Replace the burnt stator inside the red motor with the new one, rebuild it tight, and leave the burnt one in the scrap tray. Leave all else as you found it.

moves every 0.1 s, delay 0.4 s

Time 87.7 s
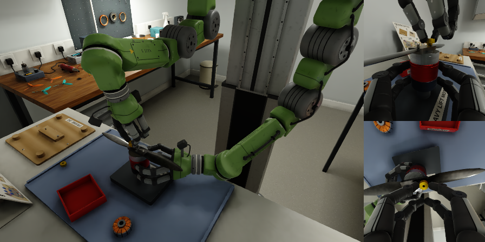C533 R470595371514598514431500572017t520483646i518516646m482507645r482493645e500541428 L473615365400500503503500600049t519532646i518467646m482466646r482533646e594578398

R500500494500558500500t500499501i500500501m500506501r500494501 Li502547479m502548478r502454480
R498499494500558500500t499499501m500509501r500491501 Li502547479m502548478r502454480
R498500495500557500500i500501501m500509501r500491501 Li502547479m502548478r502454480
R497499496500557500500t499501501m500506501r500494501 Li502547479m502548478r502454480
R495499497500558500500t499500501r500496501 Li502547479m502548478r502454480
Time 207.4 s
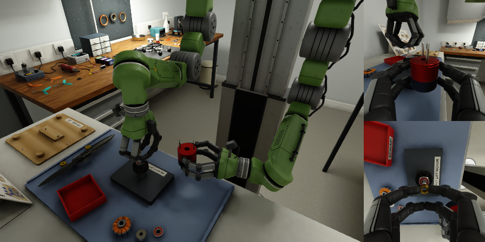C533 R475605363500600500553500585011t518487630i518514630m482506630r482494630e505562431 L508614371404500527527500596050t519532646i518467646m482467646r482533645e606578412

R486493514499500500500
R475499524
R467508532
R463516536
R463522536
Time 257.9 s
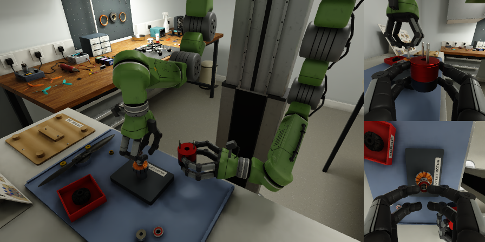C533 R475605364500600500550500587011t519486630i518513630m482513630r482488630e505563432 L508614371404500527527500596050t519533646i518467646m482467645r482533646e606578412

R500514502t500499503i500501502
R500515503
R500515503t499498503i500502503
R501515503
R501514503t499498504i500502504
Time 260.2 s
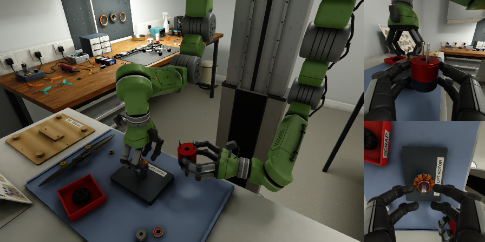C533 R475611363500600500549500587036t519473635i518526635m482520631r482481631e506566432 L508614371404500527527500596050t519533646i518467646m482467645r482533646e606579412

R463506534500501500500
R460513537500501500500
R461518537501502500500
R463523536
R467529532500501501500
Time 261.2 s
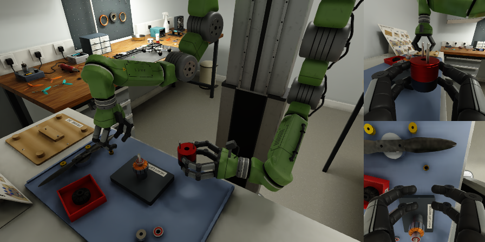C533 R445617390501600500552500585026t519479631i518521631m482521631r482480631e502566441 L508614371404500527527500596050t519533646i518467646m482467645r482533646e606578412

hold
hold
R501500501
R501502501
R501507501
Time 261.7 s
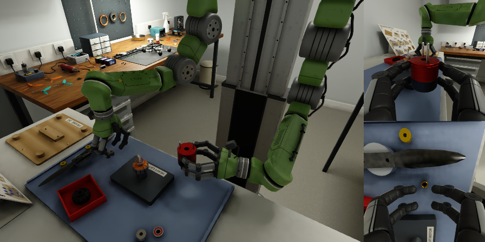C533 R441628393500600500553500585026t519479631i518521631m482521631r482480631e501569442 L508614371404500527527500596050t519533646i518467646m482467645r482533646e606578412

R501511501
R501511501
R501509501
R501508500
R501505500
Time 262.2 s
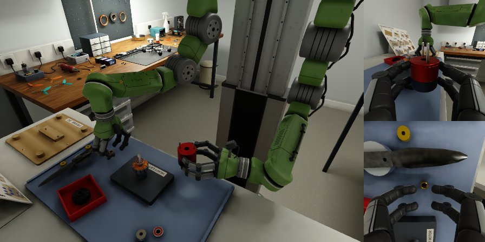C533 R441630394500600500553500585026t519479631i518521631m482521631r482480631e501570442 L508614371404500527527500596050t519533646i518467646m482467645r482533646e606578412

R501502501
hold
Ri500498499m500498499r500502499
Rt500502499i500494498m500494498r500506498
hold
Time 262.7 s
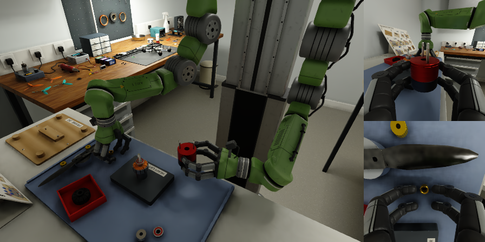C533 R441634393500600500553500585026t519479631i518521631m482521631r482480631e501571442 L508614371404500527527500596050t519533646i518467646m482467645r482533646e606578412

Rt500503498i500495498m500495498r500505498 Lt499458480m501555472
Rt500503499i500496499m500496499r500504499
Rt500501501i500500502m500500502r500500502
Rt500503502i500498502m500498502r500502502
Rt500504501i500497502m500497502r500503502
Rt500505501i500496501m500496501r500504501
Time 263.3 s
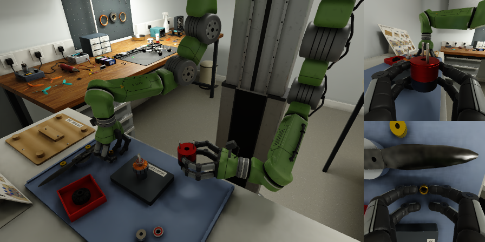C533 R441635394500600500553500585017t519482629i518515629m482515628r482485628e501571442 L508614371404500527527500596050t518533646i518467646m482467646r482533646e606578412

Rt499500500i500501500m500495500r500505500
Rt500499500m500495500r500505500
Ri500500499m500495500r500505500
Rm500495500r500505500
Rt500503498i500496498m500498498r500502498
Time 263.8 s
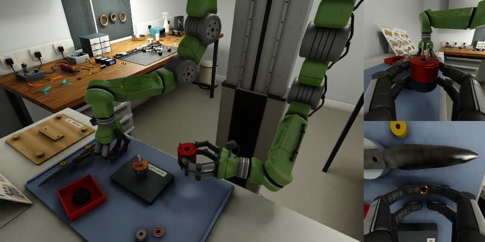C533 R441634394500600500553500585012t519485631i518514631m482511631r482489631e501571442 L508614371404500527527500596050t518532646i518467646m482466646r482533645e606578412

Rt500505498i500494497m500496497r500504497
hold
Rt500504499i500494498m500496498r500504498
R501499500
Lt501459481m500556470
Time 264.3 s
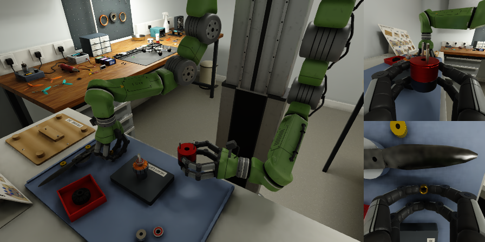C533 R441634394500600500553500585012t519485630i518514630m482507630r482493630e501571442 L508614371404500527527500596050t518532646i518467646m482466646r482533645e606578412

R501499500
hold
hold
R501495500
R501491500
R501487500
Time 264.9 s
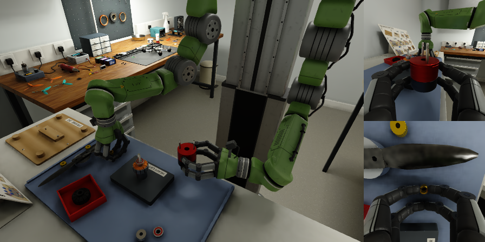C533 R441634393500600500553500585011t519486631i518513631m482506630r482494630e501571442 L508614372404500527527500596050t519532646i518466646m482466646r482533645e606578412

R501484499
R505475496
R510466492
R518462485
R526463477
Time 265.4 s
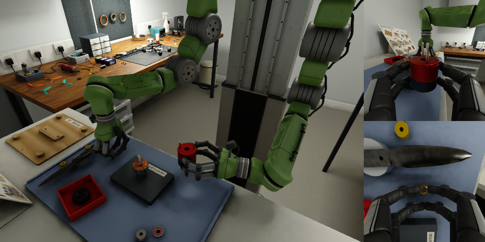C533 R442630393500600500553500585011t519486631i518513631m482506630r482494630e501570442 L508614371404500527527500596050t519532646i518466646m482466646r482533645e606578412

R532468472
R534473469
R536478467
R537482466
R536488467
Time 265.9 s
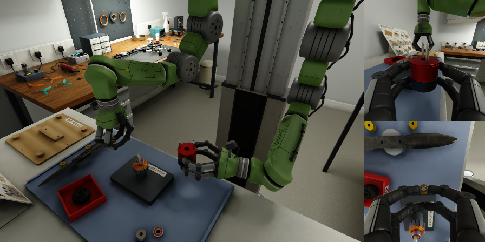C533 R449614387499600500553500585011t519486631i518513631m482506630r482494630e502566441 L508614372404500527527500596050t519532646i518466646m482466646r482533645e606578412

R533493470
R525500479
R515505488
R506505496
R502501500
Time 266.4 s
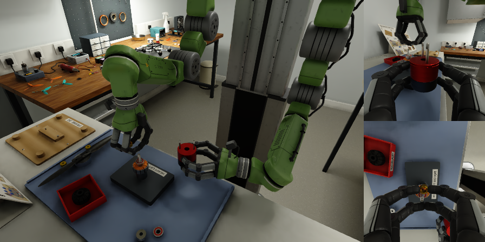C533 R470604368499600501553500585011t519486631i518513631m482506630r482494630e504562434 L508614371404500527527500596050t519532646i518466646m482466646r482533645e606578412

hold
R500499501
hold
hold
R500500501
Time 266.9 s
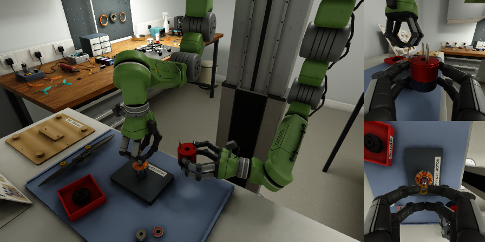C533 R475605363500600500553500585011t519486631i518513631m482506630r482494630e505563431 L508614371404500527527500596050t519532646i518466646m482466646r482533645e606578412

hold
hold
R500499501
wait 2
R500502502
R500504503499501500500
R500505503
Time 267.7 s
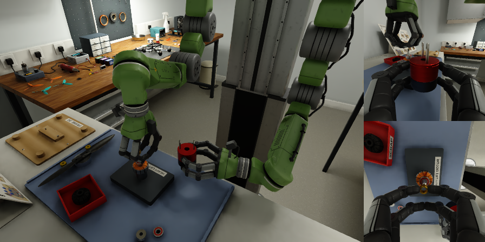C533 R475605363500600500553500585011t519486631i518513631m482506630r482494630e505563431 L508614371404500527527500596050t519532646i518466646m482466646r482533645e606578412

R501506502500500500500
R501507501
R501507501
R500507501
R500508501
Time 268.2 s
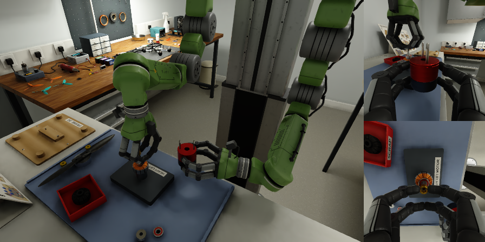C533 R475607364500600500554500584011t519486631i518513631m482506630r482494630e505564432 L508614371404500527527500596050t519532646i518466646m482466646r482533645e606578412

R501509501
R501508501
R500506502
hold
hold
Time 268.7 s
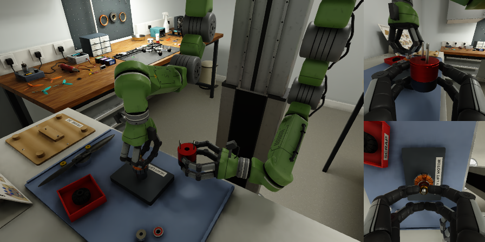C533 R475611363500600500553500585011t519486631i518513630m482506630r482494630e506566432 L508614371404500527527500596050t519532646i518466646m482466646r482533645e606578412

R500499501500501500500t500503499i500495498r500503499
R500499501500502500500t500501499i500498499m500499499r500501499
R500499501500503500500t500499500i500501500m500501500r500499500
R500498501500503500500t500499500
R500491501t500498500i500502500m500502500r500498500
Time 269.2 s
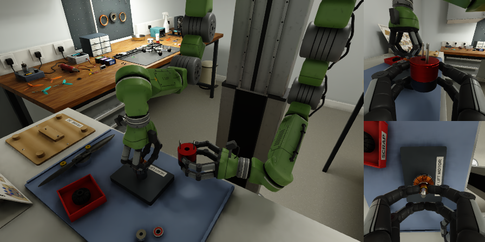C533 R475613363500600500553500585011t519486631i518513630m482506630r482494630e506567433 L508614371404500527527500596050t519532646i518466646m482466646r482533645e606578412

R500484500t500498500i500503500m500503500r500497500
R500479500t500495500i500506500m500508500r500492500
R502479498t500490500i500511499m500515500r500485500
R507488486i500509500m500514501r500485501
R512499472500499500500t500496500i500505500
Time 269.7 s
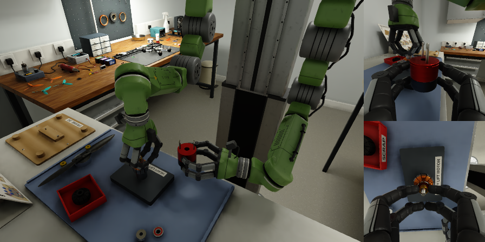C533 R475612363500600500557500582014t519484631i518514631m482508630r482492630e506566432 L508614371404500527527500596050t519532646i518466646m482466646r482533645e606578412

R515508462m500505500r500495500
R517513456499499500500
R518517455499499500500
R518519457499499500500
R518521459499499500500
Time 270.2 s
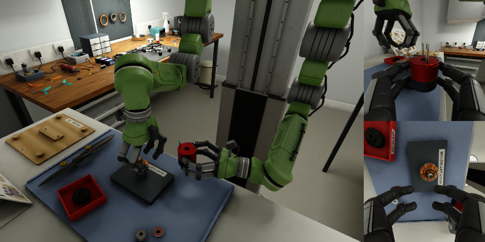C533 R478606355500600500556500583034t519474631i518525631m482523631r482476631e504563426 L508614372404500527527500596050t519532646i518466646m482466646r482533645e606578412

R517524460
R515526464498499500500
R512527470
R508524481
R504518491
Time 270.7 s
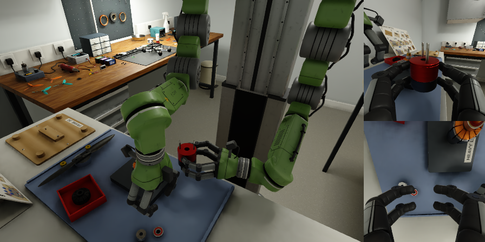C533 R488616332500600501554499584034t519475631i518525631m482525630r482475630e504560408 L508614371404500527527500596050t519532646i518466646m482466646r482533645e606578412

R502510498
hold
hold
hold
R499504501500499500500
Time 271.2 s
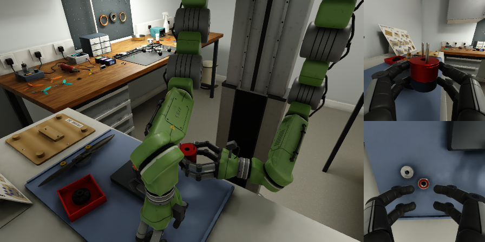C533 R493628320500600501554499584034t519475631i518525631m482525630r482475630e505554395 L508614371404500527527500596050t519532646i518466646m482466646r482533645e606578412

R498509501
R499511501
R500509501
R500506501
R500505502
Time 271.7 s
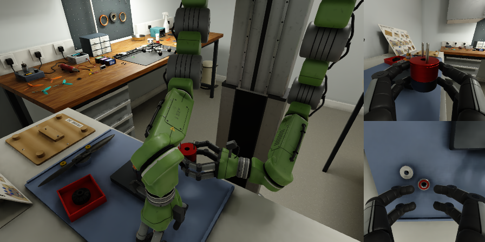C533 R493630320500600500553500585034t519475631i518525631m482525630r482475630e505554395 L508614371404500527527500596050t519532646i518466646m482466646r482533645e606578412

R500503502
hold
hold
Rt500507500i500495500m500495500r500505500
hold
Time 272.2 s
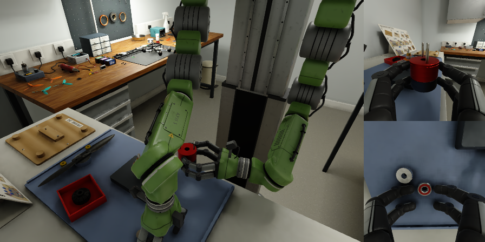C533 R492634320500600500553500585034t519475631i518525631m482525630r482475630e505553394 L508614371404500527527500596050t519532646i518466646m482466646r482533645e606578412

Ri500495500
Ri500495500m500495500r500505500
Ri500495500m500495500r500505500
Rt500497500i500501500m500495500r500505500
Ri500501500m500495500r500505500
Rt500497500m500495500r500505500
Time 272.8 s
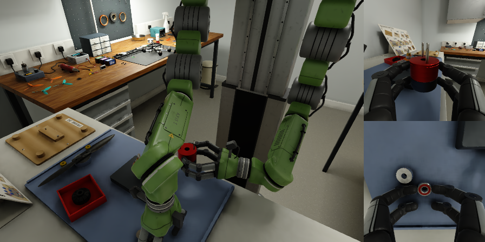C533 R492634320500600500553500585024t519481631i518521630m482520630r482480630e505553394 L508614371404500527527500596050t519532646i518466646m482466646r482533645e606578412

Rm500495500r500505500
Rm500495500r500505500
Rm500495500r500505500
Rm500495500r500505500
Rm500495500r500505500
